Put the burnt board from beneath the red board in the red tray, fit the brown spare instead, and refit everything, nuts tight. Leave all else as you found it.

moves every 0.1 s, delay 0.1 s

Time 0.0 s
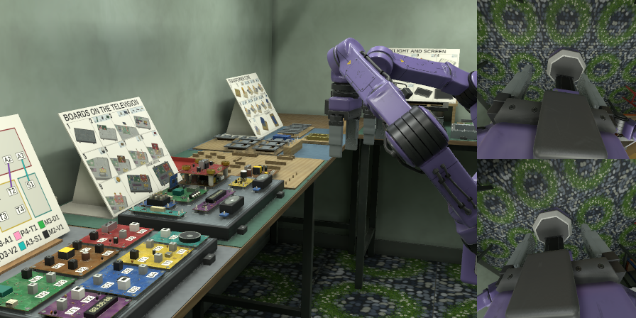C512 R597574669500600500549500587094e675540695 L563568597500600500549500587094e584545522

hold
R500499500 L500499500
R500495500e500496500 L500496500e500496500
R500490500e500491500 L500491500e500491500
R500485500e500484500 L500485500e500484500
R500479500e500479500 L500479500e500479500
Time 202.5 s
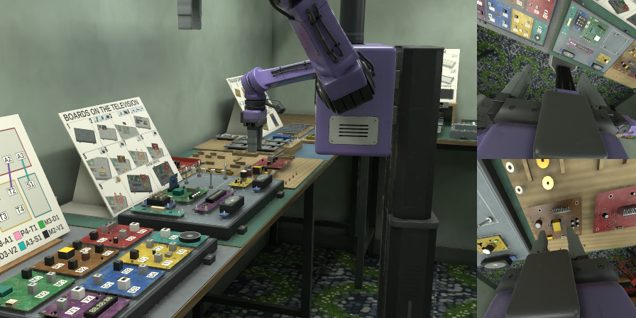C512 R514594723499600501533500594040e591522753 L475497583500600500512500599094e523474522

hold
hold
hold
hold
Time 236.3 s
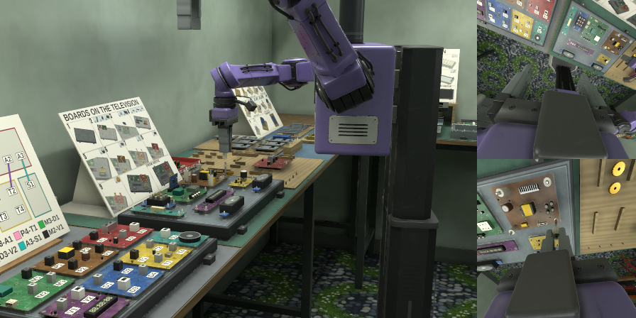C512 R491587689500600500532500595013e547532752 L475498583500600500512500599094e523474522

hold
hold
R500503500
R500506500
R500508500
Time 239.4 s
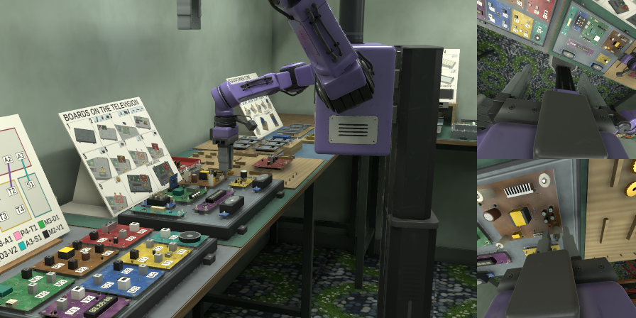C512 R491600689500600500532500595026e547535751 L475498583500600500512500599094e523474522

R503466507e508490504
R508456517500500500506
R518463539
R529477560500500500506
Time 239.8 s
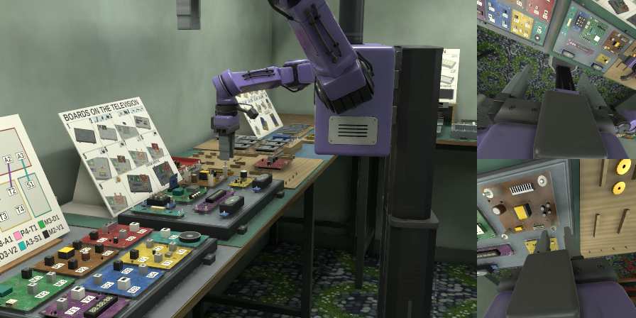C512 R492590692500600500532500595032e549533752 L474498583500600500512500599094e523474522

R537491576
R541497584500501499504
R543499586
R543500587501500499505e582477486
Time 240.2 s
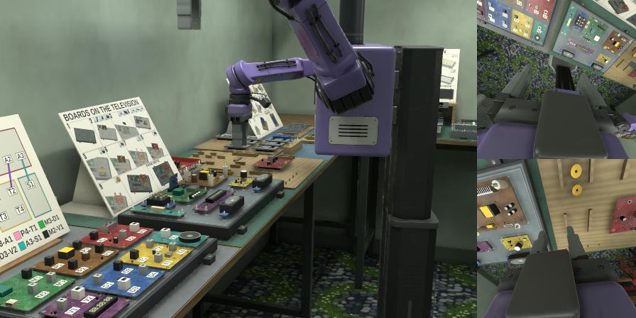C512 R503587714500600499532501595041e573526756 L475497584500600500512500599094e523474522

R543500587501500500500e575481481
R543500587501500500504e563484478
R542500587
R541504584
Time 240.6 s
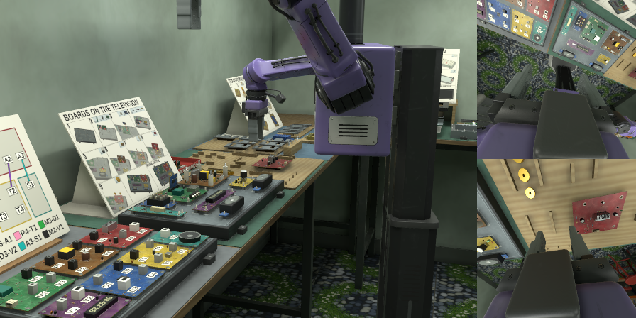C512 R516586741499600500532501595050e597520751 L475497583500600500512500599094e523474522

R535516572
R528529556
R518535535
R510532519501500499503
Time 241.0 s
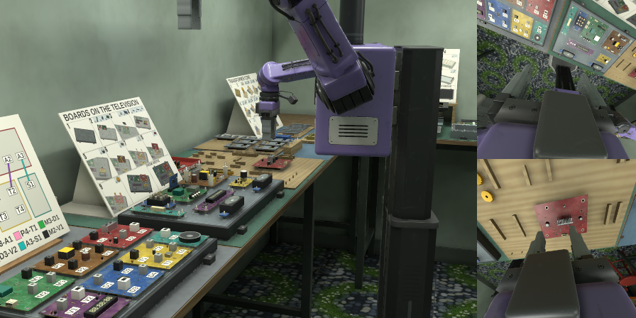C512 R527592763500600499532501595050e608519746 L475497583500600500512500599094e523474522

R504522507
hold
hold
hold
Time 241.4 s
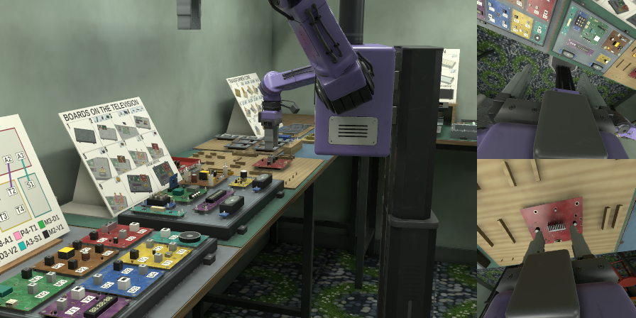C512 R529599766500600500532500595053e607520746 L475498583500600500512500599094e523474522

hold
R500506500
R500513500
R500520500
R501524500
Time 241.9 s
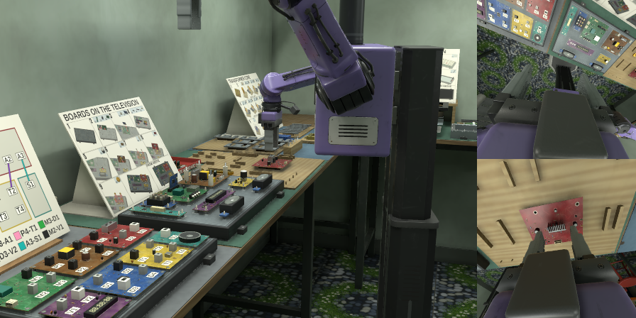C512 R529600766500600500532500595053e607520747 L475498583500600500512500599094e523474522

R501524501
R501521500
R500514500
R500507500500499500460
